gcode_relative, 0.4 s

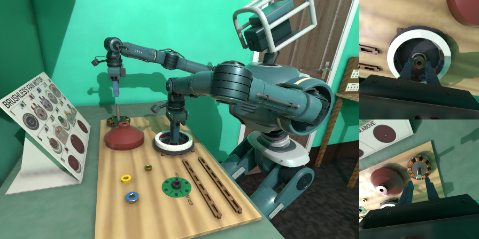R 586 -292 170, 0 1 -100, -13 -99 -1, 31. L 383 -33 51, 0 0 -100, 0 -100 0, 31. Base. Camera 611 671 431, -31 -87 -38, -95 31 5

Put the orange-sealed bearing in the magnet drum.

T2 G91 G1 X0.2 Y0.0 Z-4.0 A0.0 B0.0 C0.0 S0.1
